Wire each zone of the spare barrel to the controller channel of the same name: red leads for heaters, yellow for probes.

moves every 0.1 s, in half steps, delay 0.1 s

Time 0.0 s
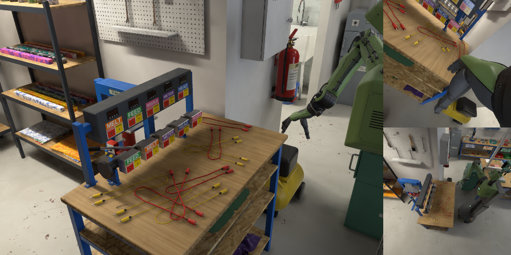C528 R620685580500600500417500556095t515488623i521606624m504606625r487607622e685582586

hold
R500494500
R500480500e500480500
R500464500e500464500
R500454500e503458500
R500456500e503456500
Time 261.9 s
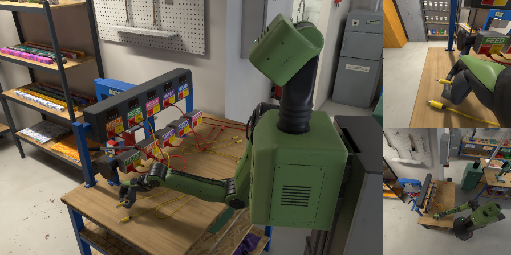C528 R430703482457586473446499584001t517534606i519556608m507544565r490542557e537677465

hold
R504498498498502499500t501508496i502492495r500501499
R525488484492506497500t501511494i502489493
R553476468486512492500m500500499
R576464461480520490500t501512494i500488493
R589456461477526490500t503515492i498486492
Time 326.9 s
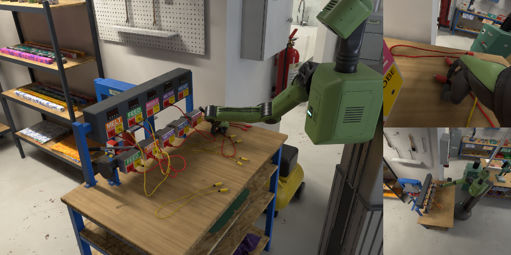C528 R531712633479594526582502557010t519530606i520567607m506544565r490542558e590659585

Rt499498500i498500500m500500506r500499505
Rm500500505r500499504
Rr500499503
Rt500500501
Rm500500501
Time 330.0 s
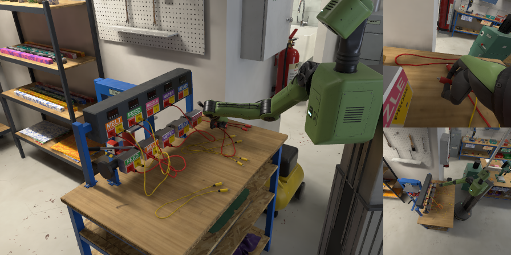C528 R530705636479593529583501556002t518534605i519558608m507544566r490541558e589657587

hold
hold
R480498477496494502500
R459494455489490504500t502518490i503482487m500501500r500501500
R442488437485486506500i503481487
R436484430485482506500t503520489i504480486
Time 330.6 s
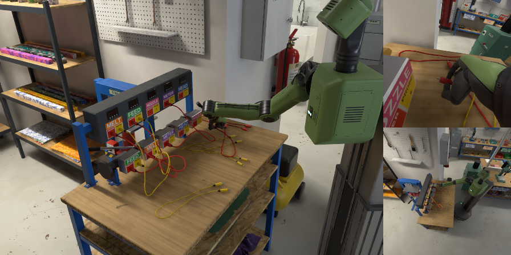C528 R526704631477594525581504559002t518534605i519558608m507544563r490542556e587658586

R434480425485480509500i504480487
R437478425485480509500
R438474426485480509500
R443474430488482509500
R451476439488484509500
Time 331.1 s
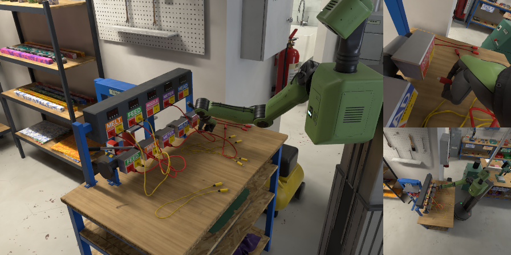C528 R509699612468594507569518570002t518534605i519558608m507545563r490543556e579660578

R457480448489488507500
R456488456489492507500
R455498460489496507500
R453504466491500508500
R457504474491500508500
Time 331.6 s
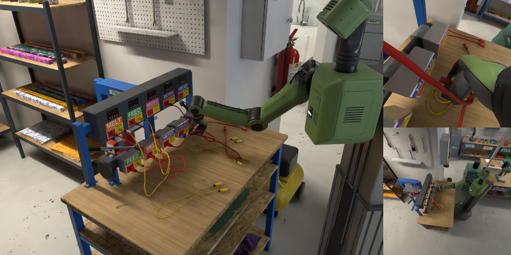C528 R497695598461592495560529574002t518534605i519558608m507545563r490543556e571660571

R473502486
R491500495
hold
hold
R496500505502500501500
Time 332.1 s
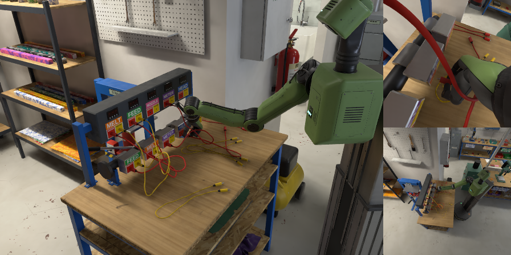C528 R491695594458590492559534573002t518534605i519558608m507545563r490543556e567659567

R493500509502500504500
R491500508
R492500507
R492498507
R491498505500500500500
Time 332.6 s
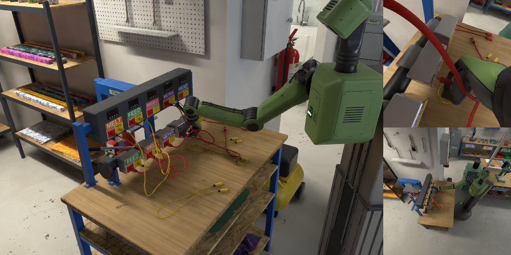C528 R489696596456590492558535573002t518534605i519558608m507545563r490543556e567658568

R491498505
R489500507
R489500507
hold
hold
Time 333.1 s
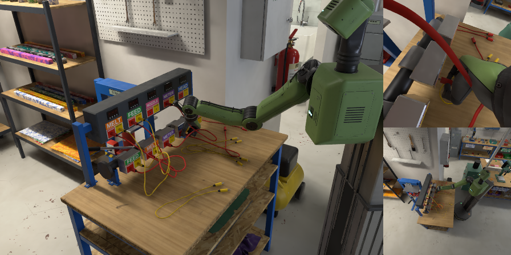C528 R488695596457590492558535573001t516535605i518558608m507545563r490543556e565657568

hold
R488498506
R482498506499498502500
R480498510
R479498511
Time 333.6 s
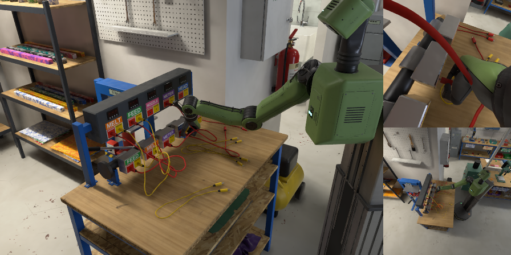C528 R488695597456590491558535573001t516535605i518558608m507545563r490543556e565657568

R477496513499500502500
R475498513
R475498513
hold
hold
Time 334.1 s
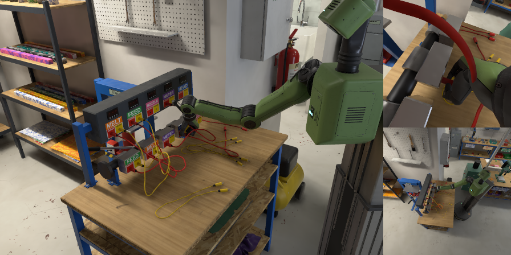C528 R486695597456589491559536573001t515535605i518559608m507545563r490543556e563655568

hold
hold
hold
R491500505t505517491i504481488m500500501
R499500502502498501500t504508496i502491494m500499505r500498504
R499500502t503497502i500503499m500499509r500497507
